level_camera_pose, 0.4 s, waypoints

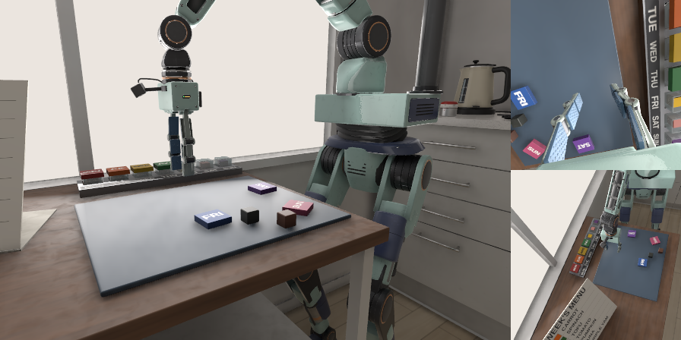R -172 151 710, 0 100 0, -57 0 82, 61. Base. Camera 235, 0 23 97, 100 0 0
R457538428500600500443500582061 B500500500

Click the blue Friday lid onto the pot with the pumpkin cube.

R477541392500600501439500579061
